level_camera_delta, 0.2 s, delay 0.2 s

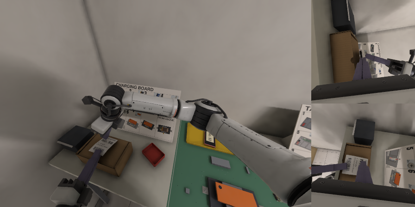R -235 404 312, -40 91 13, 30 0 95, 0. L -244 424 238, 4 5 100, 0 -100 5, 0. Base. Head -18 35. Camera 1382, 0 57 82, 100 0 0

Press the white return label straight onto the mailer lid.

R500524500499501500500 L500509500500499500499 B500500500 E500500
